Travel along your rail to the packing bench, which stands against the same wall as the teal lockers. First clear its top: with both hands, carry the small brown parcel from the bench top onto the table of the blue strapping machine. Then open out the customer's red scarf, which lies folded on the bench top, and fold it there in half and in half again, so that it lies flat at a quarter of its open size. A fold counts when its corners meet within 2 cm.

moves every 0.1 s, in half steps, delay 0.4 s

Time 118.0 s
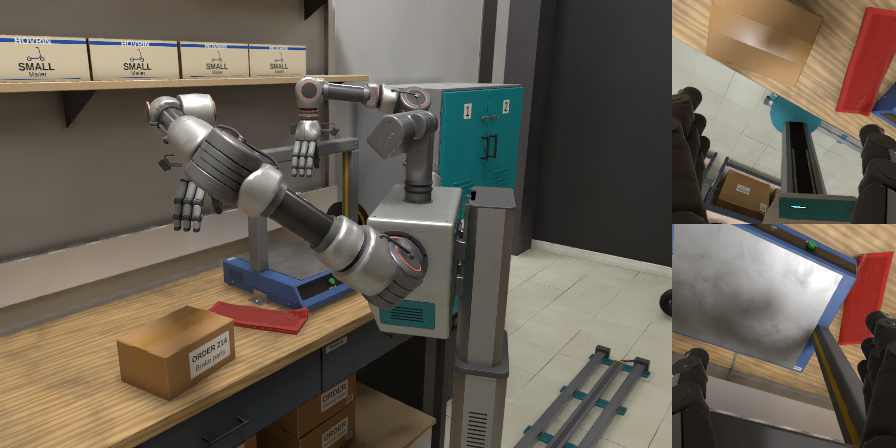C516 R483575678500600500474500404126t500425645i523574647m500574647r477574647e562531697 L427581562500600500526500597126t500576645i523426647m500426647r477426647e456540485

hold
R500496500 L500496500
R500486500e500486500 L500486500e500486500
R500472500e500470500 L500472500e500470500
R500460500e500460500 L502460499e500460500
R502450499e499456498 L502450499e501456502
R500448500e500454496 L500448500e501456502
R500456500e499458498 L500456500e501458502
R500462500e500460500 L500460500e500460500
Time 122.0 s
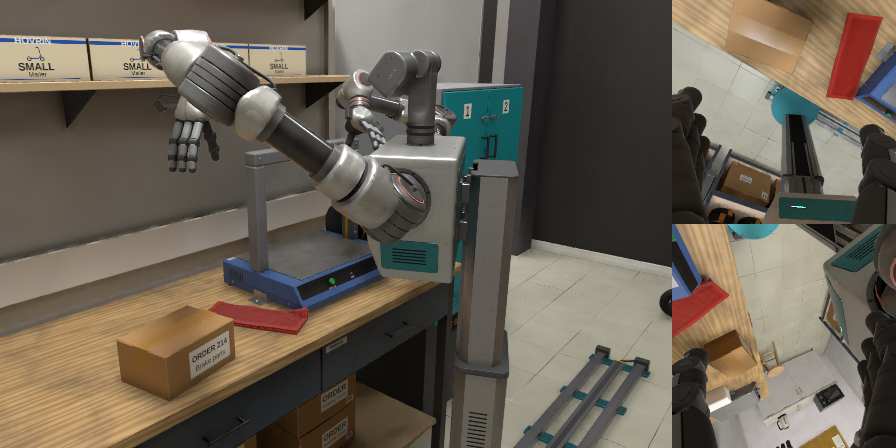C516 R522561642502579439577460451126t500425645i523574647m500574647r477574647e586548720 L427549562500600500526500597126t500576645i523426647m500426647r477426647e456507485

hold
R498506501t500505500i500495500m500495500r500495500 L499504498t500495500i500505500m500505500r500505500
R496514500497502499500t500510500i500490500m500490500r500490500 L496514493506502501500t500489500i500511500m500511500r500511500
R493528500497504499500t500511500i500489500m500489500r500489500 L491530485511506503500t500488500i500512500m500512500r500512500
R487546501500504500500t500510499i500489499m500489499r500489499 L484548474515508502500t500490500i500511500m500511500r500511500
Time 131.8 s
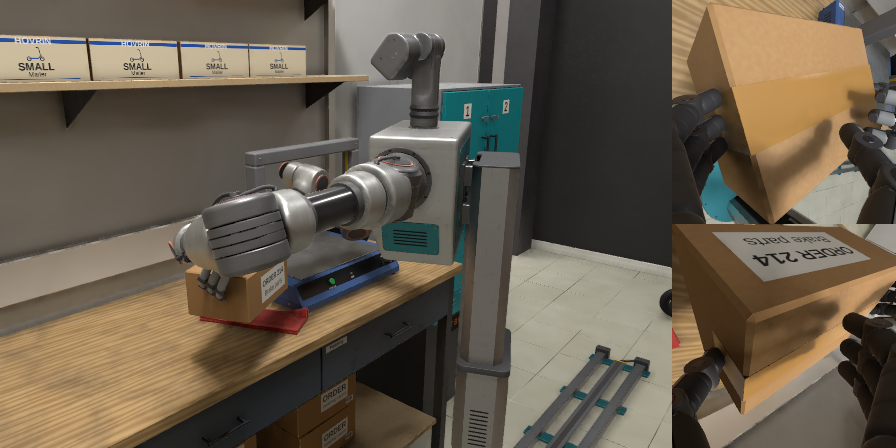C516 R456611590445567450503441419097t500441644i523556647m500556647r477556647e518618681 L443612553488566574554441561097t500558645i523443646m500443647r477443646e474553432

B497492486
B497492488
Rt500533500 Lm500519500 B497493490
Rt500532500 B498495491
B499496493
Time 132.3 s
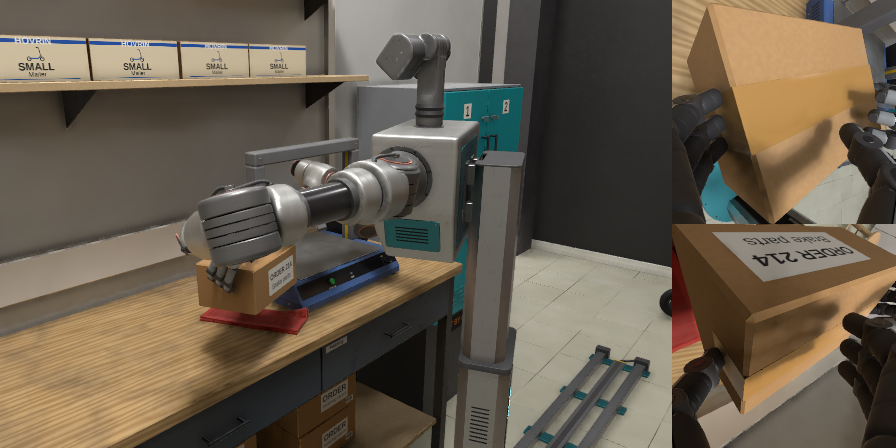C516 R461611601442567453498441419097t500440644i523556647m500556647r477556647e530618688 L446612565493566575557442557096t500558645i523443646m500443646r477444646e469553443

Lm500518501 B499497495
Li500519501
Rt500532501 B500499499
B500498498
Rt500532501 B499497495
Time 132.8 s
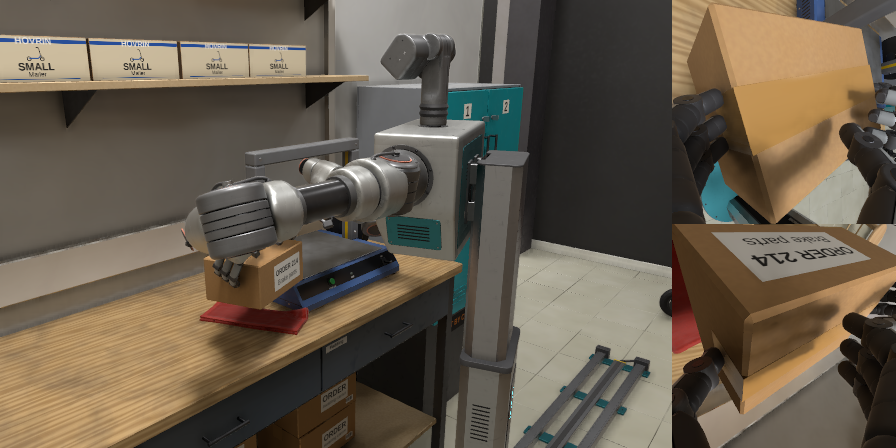C516 R464611606441567455495441419098t500440644i523556647m500556647r477556647e535618691 L448612571495566575559442556096t500558645i523444646m500444646r477444646e467553448

Rt500532501 Lr500517502 B498495492
B498494490
B497493489
Lm500517502 B497492487
Li500518501 B498490486
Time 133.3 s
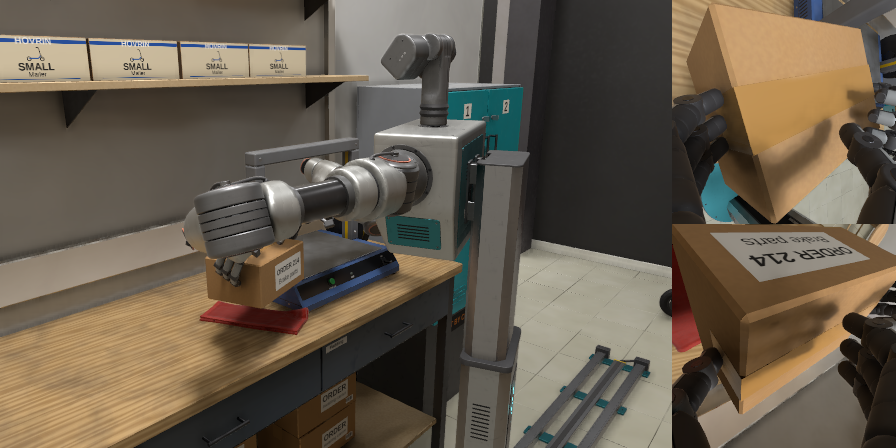C516 R465611609440567456494441419099t500438644i523556647m500556647r477556647e539618693 L449612574497566575560441555096t500558645i523444646m500444646r477444646e466553452

Rt500534501 Lr500517501 B497490485
Rt500534501 B497491485
Rt500534500 B498491486
Rt500535500 Lm500517501 B498491487
B498492487
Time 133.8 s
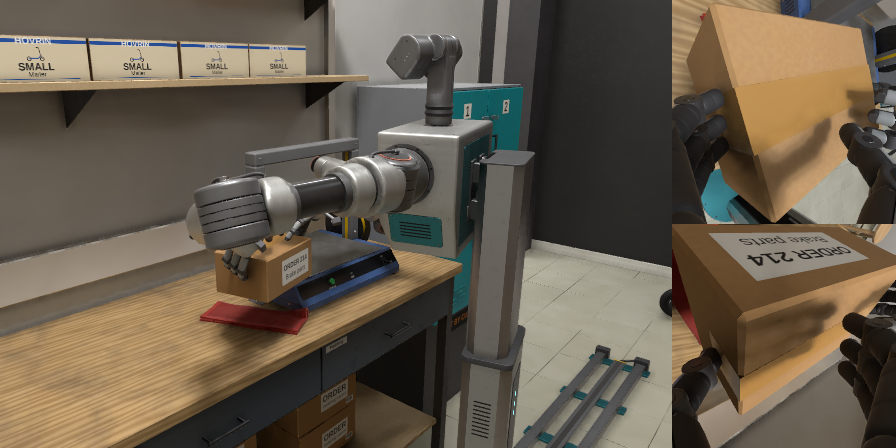C516 R471611618438567459490441420100t500438644i523556647m500556647r477556647e548618698 L452612584500566575563441552096t500558645i523444647m500444647r477444647e464553461

B498493488
Rt500535500 Li500517501 B498493490
B499495493
Rt500536500 Lr500516501 B500497495
Rt500536500 B500498497
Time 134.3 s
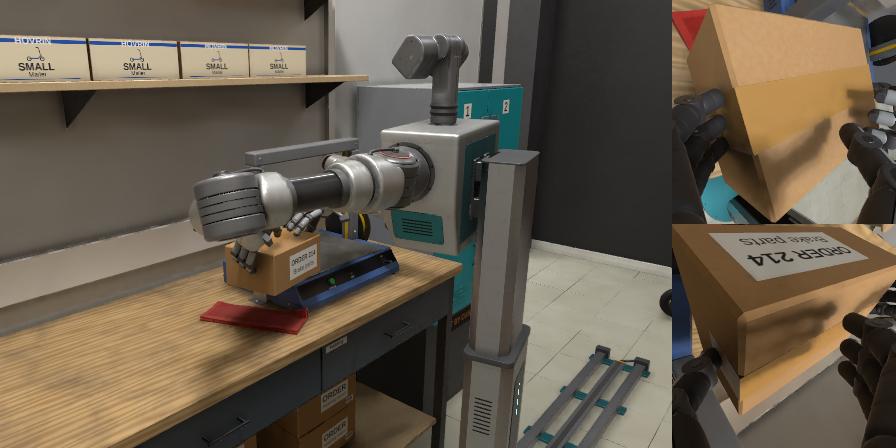C516 R476611626436567462486441420100t500438644i523556647m500556647r477556647e556618703 L456612594504566575565441549096t500558645i523444647m500444647r477444647e461553469

Rt500536499
B499499498
Rt500536499 Lr500516500 B499497496
Rt500536499 Lm500516501 B500495493
B499494491
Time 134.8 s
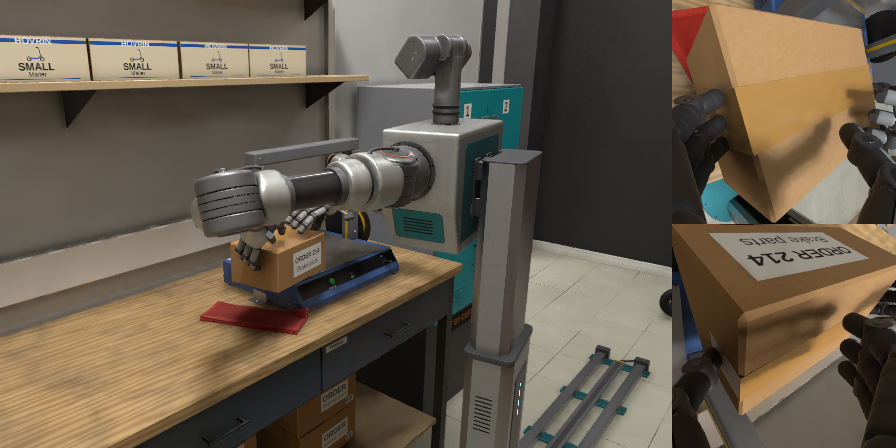C516 R478611630435567463484441421099t500438644i523556647m500556647r477556647e561618705 L458612598505566575566441547096t500558645i523444646m500444647r477444647e460553474

B498493489
B498491487
B499491486
B499490486
Rt500534499 Lm500516500 B498490486
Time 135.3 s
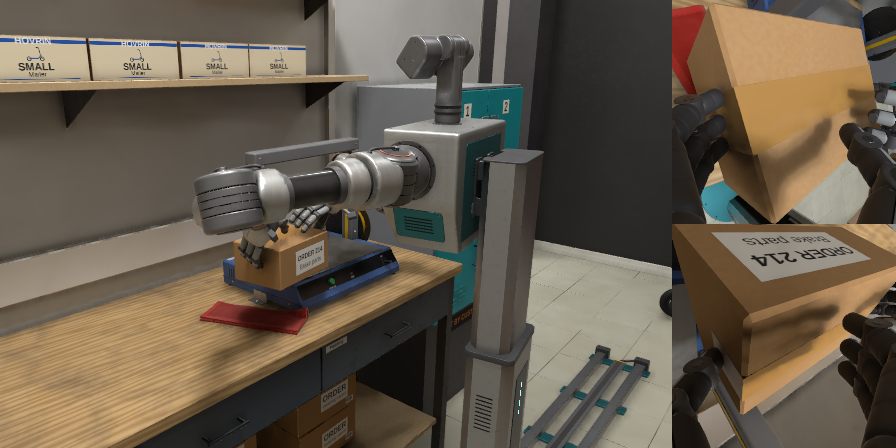C516 R481612634435567465482441421098t500440644i523556647m500556647r477556647e564618707 L459612602507566575567441546096t500558645i523444646m500444647r477444646e459553477

Lr500515501 B498490485
Li500516501 B499491486
Lm500516501 B500492487
B499492488
B499493490
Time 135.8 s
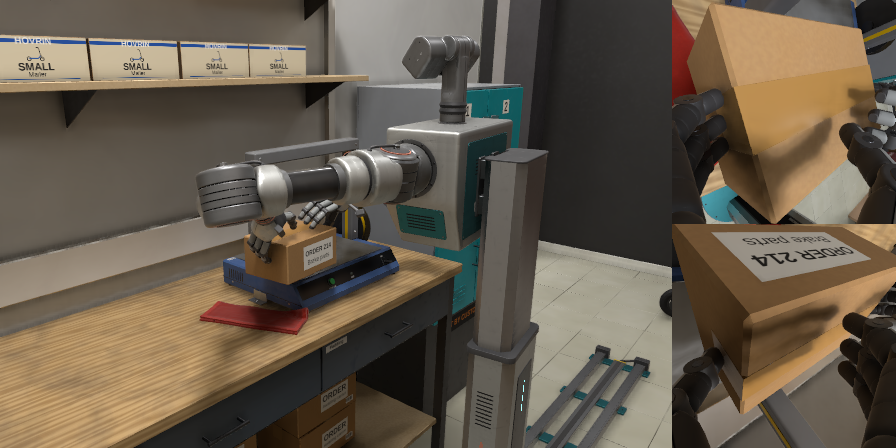C516 R488611644433567469478441422098t500440644i523556647m500556647r477556647e577618712 L465612614512566574570442542096t500558645i523444646m500444646r477444646e457553490

Rt500533500 Lr500515502 B500495492
B500496494
B500498496
hold
B500499499
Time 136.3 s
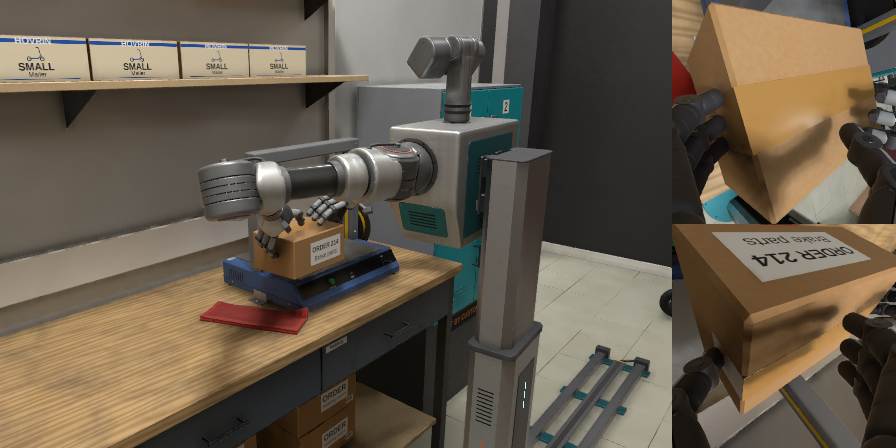C516 R494611652431567472474441423098t500440644i523556647m500556647r477556647e585618716 L469612622515566573571442539096t500558645i523444646m500444646r477444646e456553499

Rt500533500 Lm500516502 B500497497
Li500517502 B499495494
B499494491
B500493489
Rt500532501 Lr500517501 B500492487
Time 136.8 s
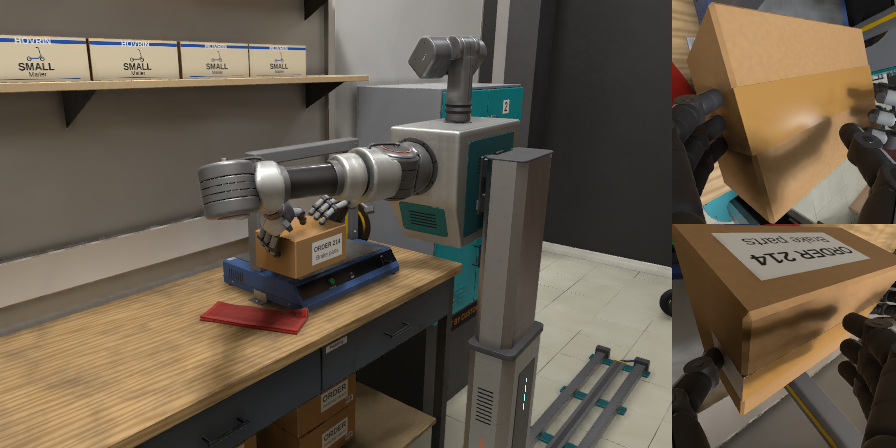C516 R494611653431567473474441423098t500440644i523556647m500556647r477556647e586618716 L469612624515566573572441538096t500558645i523444646m500444646r477444647e455553500

B500491486
Li500518501 B500491486
Lm500518501r500517501 B500490486
Li500518501 B500490486
Rt500534500 B500491486
